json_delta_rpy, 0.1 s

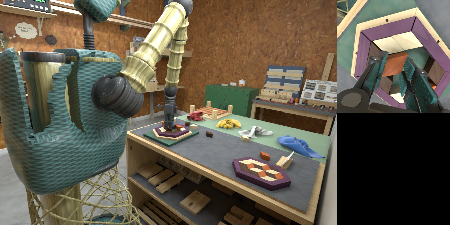R 540 -18 91, -1 -1 -100, 84 54 -1, 34. Base. Camera -304 -841 508, 69 68 -27, 71 -70 4

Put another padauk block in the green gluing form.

{"arm": {"position": {"x": -1.5, "y": -0.8, "z": -3.4}, "grip": 0.25}}
